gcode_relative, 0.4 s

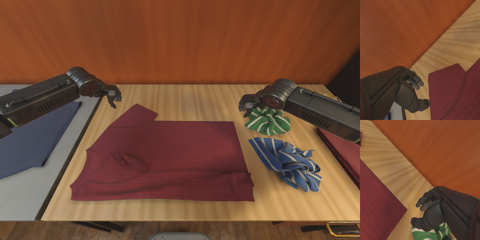R 579 -269 921, 0 0 -100, 99 11 0, 24, tips 12 21 104, 18 58 105, 3 58 105, -11 58 102, -23 60 92. L 627 279 931, 0 -1 -100, -100 10 0, 31, tips 12 -18 105, 18 -61 105, 3 -61 105, -10 -62 102, -24 -63 92. Base. Head 0 49. Camera 136 0 1381, 66 0 -75, 0 -100 0

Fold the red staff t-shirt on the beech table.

T1 G91 G1 X-0.3 Y-0.1 Z0.3 A0.0 B0.0 C0.0 S23.6
T2 G91 G1 X-0.3 Y0.0 Z0.3 A0.0 B0.0 C0.0 S31.0
M100 (base) 29.6 0.5 0.1
